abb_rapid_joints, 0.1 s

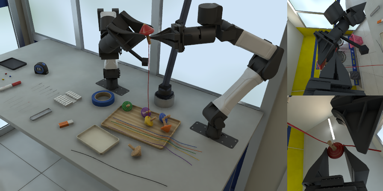R joints 45 8 102 -67 59 50, 305 115 467, 4 78 63, -95 -17 28, 48. L joints 33 -43 108 30 80 81, 244 91 432, 72 -69 -8, 4 15 -99, 0. Camera 933 603 750, -66 -52 -54, -63 78 2
T_ROB_R: MoveAbsJ [45.5,8.1,101.9,-66.9,59.0,49.5], vmax, fine, tool0;
T_ROB_R: g_MoveTo 47.7;
T_ROB_L: MoveAbsJ [33.4,-42.8,107.6,29.8,79.8,81.2], vmax, fine, tool0;
T_ROB_L: g_MoveTo 0.0;

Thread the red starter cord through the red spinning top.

T_ROB_R: MoveAbsJ [44.2,12.3,98.3,-68.1,58.3,50.7], vmax, fine, tool0;
T_ROB_R: g_MoveTo 43.2;
T_ROB_L: MoveAbsJ [40.8,-43.9,109.3,29.3,86.9,81.8], vmax, fine, tool0;
